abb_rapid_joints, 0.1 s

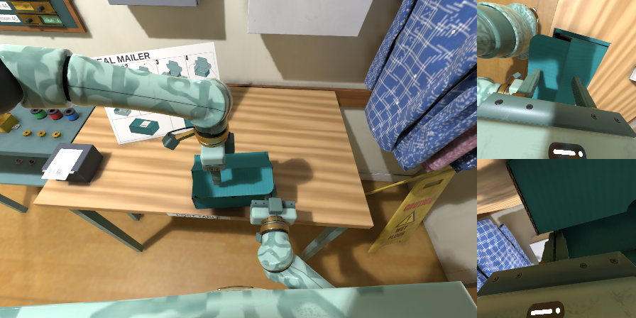R joints -7 12 -43 95 -79 -54 120, 417 -105 907, 100 -4 -6, 5 100 7, 2. L joints 94 15 -111 97 112 -82 16, 413 36 990, -1 0 -100, 100 1 -1, 62. Torso joints 428. Base. Camera 111 -4 1455, 58 -3 -82, -5 -100 0
T_ROB_R: MoveAbsJ [-6.7,12.3,-42.9,95.4,-78.7,-54.1,119.6], vmax, fine, tool0;
T_ROB_R: g_MoveTo 1.9;
T_ROB_L: MoveAbsJ [94.0,15.3,-111.0,97.1,112.3,-82.5,16.3], vmax, fine, tool0;
T_ROB_L: g_MoveTo 61.9;
Set_torso [428.2];
Set_base [0.0,0.0,0.0];

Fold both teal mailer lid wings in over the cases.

T_ROB_R: MoveAbsJ [-6.7,12.3,-42.9,95.3,-78.8,-54.1,119.7], vmax, fine, tool0;
T_ROB_R: g_MoveTo 0.2;
T_ROB_L: MoveAbsJ [92.3,15.5,-111.2,95.5,112.5,-82.3,14.3], vmax, fine, tool0;
T_ROB_L: g_MoveTo 64.9;
Set_base [0.1,0.1,0.0];
